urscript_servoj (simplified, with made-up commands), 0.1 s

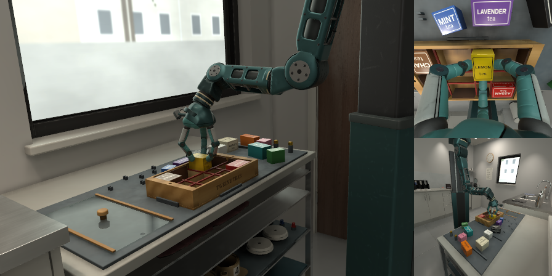R joints -28 7 88 34 -73 119, 393 229 84, 2 0 -100, -10 -100 0, 41, tips 0 -30 152, 26 15 152, -24 14 151. Torso joints 827. Base. Camera -572 655 381, 88 -41 -22, -43 -90 -6
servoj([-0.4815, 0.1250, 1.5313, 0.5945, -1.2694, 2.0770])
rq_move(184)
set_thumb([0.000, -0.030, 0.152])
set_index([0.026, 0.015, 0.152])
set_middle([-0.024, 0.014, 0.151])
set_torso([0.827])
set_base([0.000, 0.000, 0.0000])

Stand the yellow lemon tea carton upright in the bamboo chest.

servoj([-0.4816, 0.1264, 1.5063, 0.5986, -1.2500, 2.0633])
rq_move(210)
set_thumb([0.000, -0.019, 0.148])
set_index([0.016, 0.003, 0.147])
set_middle([-0.017, 0.008, 0.148])
set_base([0.000, 0.000, 0.0003])
